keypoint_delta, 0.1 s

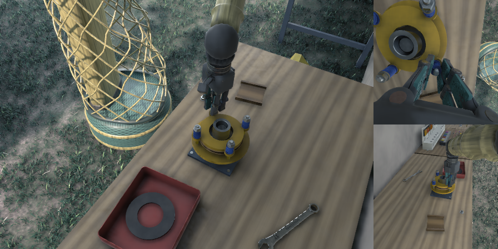R 85 682 643, 0 100 1, -58 -1 81, 19. Camera 815, 0 77 64, 100 0 0

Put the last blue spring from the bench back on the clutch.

R499505501489500514511500484
